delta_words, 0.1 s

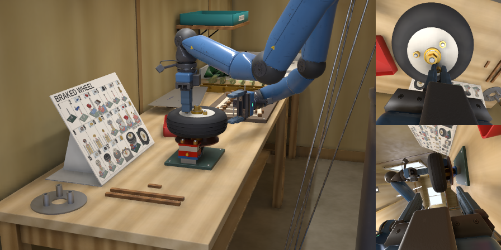R 162 428 1708, -61 0 -79, 0 100 0, 88. L -5 378 1526, 0 100 0, -28 0 -96, 12. Camera 556, 0 28 96, 100 1 0

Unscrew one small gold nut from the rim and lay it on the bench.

R right 0 L up 1 ccw 16 close 12
